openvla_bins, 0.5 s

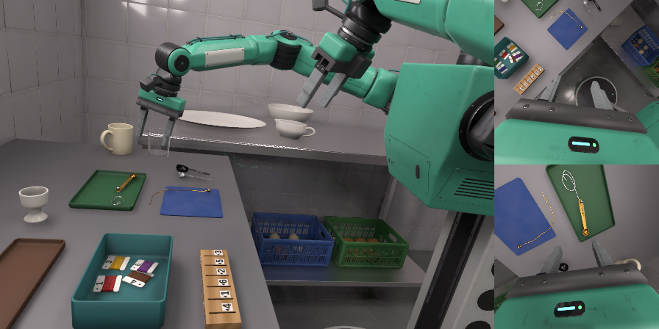R -252 -74 869, -34 89 30, -94 -35 -1, 60. L 129 -123 624, -42 71 57, 71 -13 69, 60. Camera 376, 13 -94 -31

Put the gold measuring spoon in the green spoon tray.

done
